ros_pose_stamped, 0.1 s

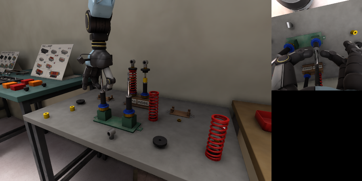R 652 129 158, 1 3 -100, 32 95 3, 21, tips 0 -24 158, 30 95 176, 0 20 160, -30 94 176. Camera 141 -244 343, 89 35 -30, 37 -93 0
pose: {position: {x: 0.6524, y: 0.1286, z: 0.1584}, orientation: {x: 0.163, y: 0.987, z: 0.014, w: 0.001}}
gripper: {position: 0.0207}
thumb: {thumb_x: 0.0000, thumb_y: -0.0238, thumb_z: 0.1577}
index: {index_x: 0.0303, index_y: 0.0945, index_z: 0.1760}
middle: {middle_x: 0.0000, middle_y: 0.0202, middle_z: 0.1603}
ring: {ring_x: -0.0303, ring_y: 0.0944, ring_z: 0.1761}

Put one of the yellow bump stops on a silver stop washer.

pose: {position: {x: 0.6449, y: 0.1361, z: 0.1688}, orientation: {x: 0.178, y: 0.984, z: 0.014, w: 0.001}}
gripper: {position: 0.0314}
thumb: {thumb_x: 0.0000, thumb_y: -0.0293, thumb_z: 0.1577}
index: {index_x: 0.0303, index_y: 0.1107, index_z: 0.1674}
middle: {middle_x: 0.0000, middle_y: 0.0263, middle_z: 0.1603}
ring: {ring_x: -0.0303, ring_y: 0.1106, ring_z: 0.1674}
